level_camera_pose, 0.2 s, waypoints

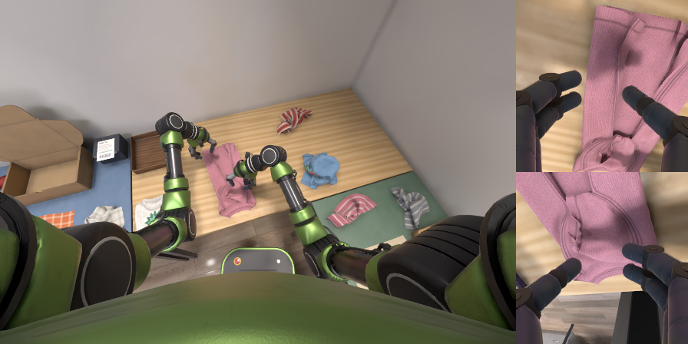R -76 756 324, -28 96 -9, 96 28 0, 40, tips 0 -29 145, 12 28 147, -12 28 147. L -242 756 483, 0 100 0, 90 0 44, 39, tips 0 29 145, 12 -28 147, -12 -27 146. Base. Head 0 63. Camera 852, 0 89 45, 100 0 0
R481689331472596491596528500040t500500500i500500500m500500500 L440689371500600500590500544039t500500500i500500500m500500500 B500500500 E500500

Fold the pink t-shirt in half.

R487689330478597493597522494040 L438688357500600500585500553040
